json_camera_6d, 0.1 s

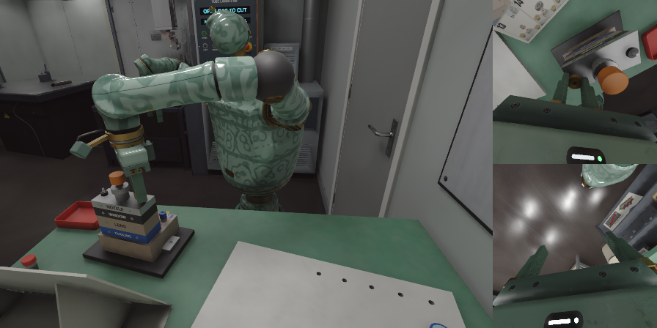R -403 -210 1152, 2 90 44, 61 34 -71, 110. L -237 66 582, 2 90 44, -54 -36 76, 23. Base. Camera 497, -2 -90 -44
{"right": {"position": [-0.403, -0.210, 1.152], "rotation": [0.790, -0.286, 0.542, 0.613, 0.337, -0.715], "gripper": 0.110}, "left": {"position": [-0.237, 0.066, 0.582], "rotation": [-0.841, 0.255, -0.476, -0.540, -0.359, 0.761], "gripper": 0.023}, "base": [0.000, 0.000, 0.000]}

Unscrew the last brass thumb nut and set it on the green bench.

{"right": {"position": [-0.402, -0.210, 1.152], "rotation": [0.790, -0.286, 0.543, 0.613, 0.337, -0.714], "gripper": 0.110}, "left": {"position": [-0.237, 0.066, 0.583], "rotation": [-0.474, 0.399, -0.785, -0.880, -0.190, 0.435], "gripper": 0.001}, "base": [0.000, 0.000, 0.000]}
